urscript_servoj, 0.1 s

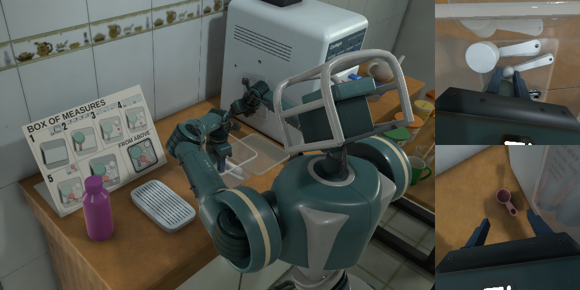R joints 64 23 -44 59 -142 73 21, 715 -248 81, 56 0 -83, 0 -100 0, 80. L joints 96 -5 -118 55 -63 67 -42, 532 -55 24, -3 -10 -100, -100 9 2, 25. Torso joints 325. Base. Camera -400 607 956, 66 -46 -59, -53 -85 6
servoj([1.1252, 0.4047, -0.7657, 1.0334, -2.4709, 1.2673, 0.3694]) # right
rq_move(71) # right
servoj([1.6741, -0.0796, -2.0599, 0.9650, -1.1013, 1.1712, -0.7396]) # left
rq_move(198) # left
set_torso([0.325])
set_base([0.000, 0.000, 0.0000])

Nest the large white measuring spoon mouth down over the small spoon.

servoj([1.1259, 0.4049, -0.7655, 1.0344, -2.4708, 1.2687, 0.3697]) # right
servoj([1.6748, -0.0835, -2.0647, 0.9667, -1.1058, 1.1708, -0.7335]) # left
rq_move(163) # left
